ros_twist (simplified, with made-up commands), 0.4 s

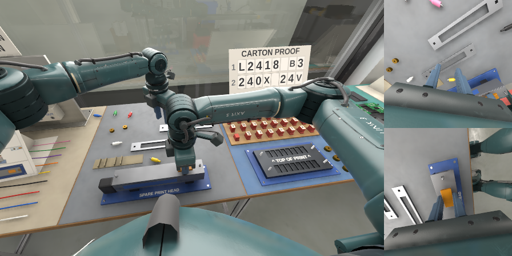R 354 -23 892, 0 0 -100, -100 -1 0, 23. L 551 37 924, 0 1 -100, -71 -70 0, 35. Base. Head -8 45. Camera 109 -12 1299, 70 -10 -71, -14 -99 0

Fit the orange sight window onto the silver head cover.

right_twist: {linear: {x: 0.000, y: 0.000, z: 0.013}, angular: {x: 0.00, y: 0.02, z: 0.00}}
right_gripper: {position: 0.038}
left_twist: {linear: {x: 0.000, y: 0.000, z: 0.000}, angular: {x: 0.00, y: 0.00, z: 0.00}}
left_gripper: {position: 0.035}
cmd_vel: {linear: {x: 0.000, y: 0.000}, angular: {z: 0.000}}
head: {pan: 0.00, tilt: 0.00}
